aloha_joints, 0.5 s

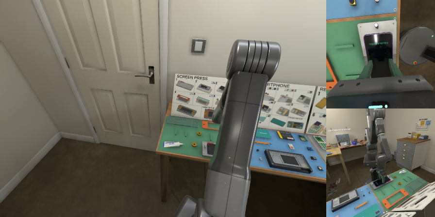R joints -19 47 98 0 34 -96, 501 83 32, 0 0 -100, -91 -42 0, 46. Torso joints 475. Base. Camera -99 51 726, 63 46 -63, 59 -81 0
[-0.334, 0.826, 1.719, -0.006, 0.596, -1.670, 0.42, 0.475, 0.000, 0.000, 0.000]

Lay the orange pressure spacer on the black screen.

[-0.341, 0.762, 1.638, -0.004, 0.743, -1.665, 0.71, 0.475, 0.000, 0.000, 0.000]
